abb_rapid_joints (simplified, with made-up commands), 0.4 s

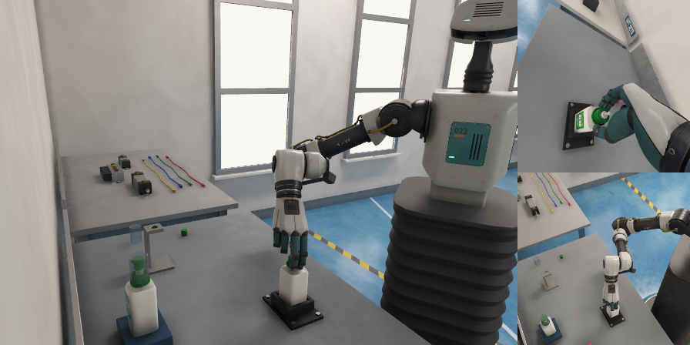R joints -1 61 127 62 -69 3, 417 -325 956, -1 -1 -100, 87 50 -1, 36, tips 15 21 124, 23 72 126, 6 73 126, -10 40 66, -22 39 59. Torso joints 360. Base. Camera 1128 -61 1375, -86 -44 -28, -46 89 2
MoveAbsJ [-1.2,60.7,127.0,62.1,-68.7,2.8], v10, fine, tool0;
g_MoveTo 36.1;
Set_thumb [15.2,21.5,124.3];
Set_index [23.4,72.5,125.8];
Set_middle [6.1,72.7,125.7];
Set_ring [-9.9,40.1,65.6];
Set_little [-21.6,39.2,58.9];
Set_torso [360.2];
Set_base [0.0,0.0,0.0];

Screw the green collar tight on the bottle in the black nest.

MoveAbsJ [16.5,50.9,110.8,86.4,-92.9,-45.9], v300, fine, tool0;
g_MoveTo 35.0;
Set_thumb [15.3,22.5,124.3];
Set_index [23.4,70.4,125.8];
Set_middle [6.1,71.1,125.7];
Set_ring [-10.0,40.2,66.2];
Set_little [-21.3,39.2,59.0];
